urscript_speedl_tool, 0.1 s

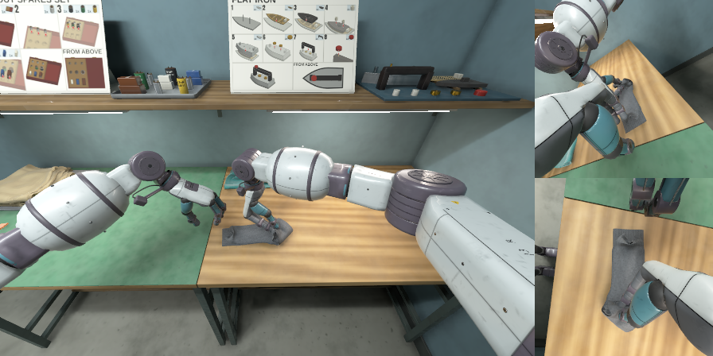R 17 579 471, 69 65 -32, -59 76 27, 0, tips 16 43 153, 26 62 155, 6 64 155. L -207 524 456, 3 100 1, -99 3 -15, 44, tips 21 -26 153, 30 -91 155, 6 -90 155. Base. Head 0 37. Camera 1404, 0 60 80, 100 0 0

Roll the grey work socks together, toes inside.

speedl(in_tool([0.002, 0.010, 0.004, 0.12, -0.04, -0.03]), a=5) # right
rq_move(255) # right
set_thumb([0.000, 0.000, 0.000]) # right
set_index([0.000, 0.000, 0.000]) # right
set_middle([0.000, 0.000, 0.000]) # right
speedl(in_tool([0.000, 0.000, 0.000, 0.00, 0.00, 0.00]), a=5) # left
rq_move(159) # left
set_thumb([0.000, 0.000, 0.000]) # left
set_index([0.000, 0.000, 0.000]) # left
set_middle([0.000, 0.000, 0.000]) # left
set_base([0.000, 0.000, 0.00])
set_head([0.00, 0.00])
